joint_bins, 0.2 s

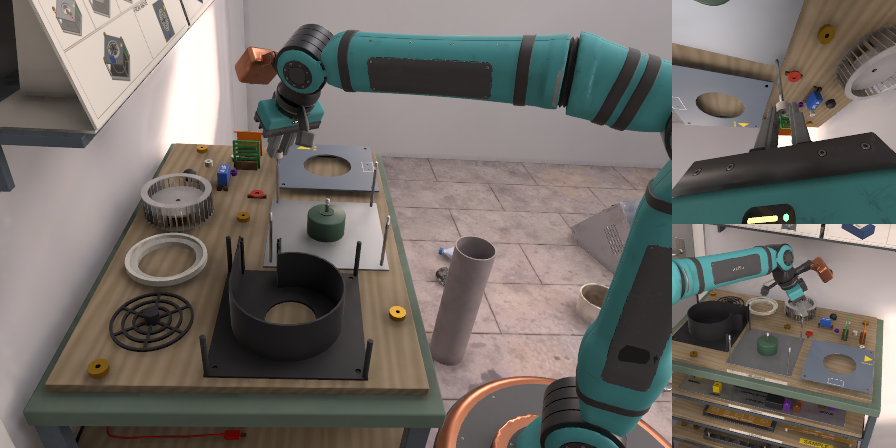R joints 19 -1 98 -17 61 40, 682 -269 142, 28 -37 -89, 80 60 0, 16. Camera 528 585 560, 3 -83 -56, -99 -8 7

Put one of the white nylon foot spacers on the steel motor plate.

128 128 129 128 127 129 26
